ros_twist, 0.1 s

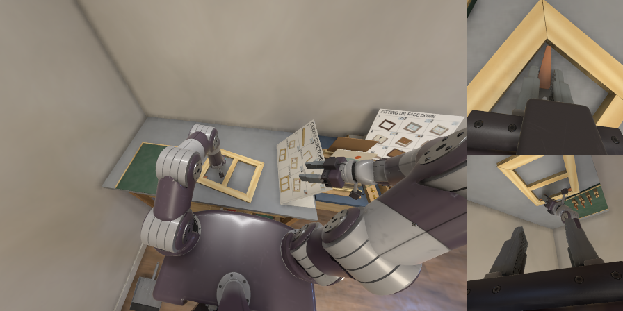R 326 -217 366, 30 63 -72, -90 44 1, 52. L 540 194 27, 58 16 -80, 27 -96 0, 19. Base. Camera 13 10 881, 55 9 -83, 15 -99 0

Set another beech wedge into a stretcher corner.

right_twist: {linear: {x: 0.000, y: 0.000, z: 0.000}, angular: {x: 0.00, y: 0.00, z: 0.00}}
right_gripper: {position: 0.052}
left_twist: {linear: {x: 0.011, y: 0.004, z: -0.004}, angular: {x: 0.00, y: 0.00, z: 0.00}}
left_gripper: {position: 0.000}
cmd_vel: {linear: {x: 0.000, y: 0.000}, angular: {z: 0.00}}
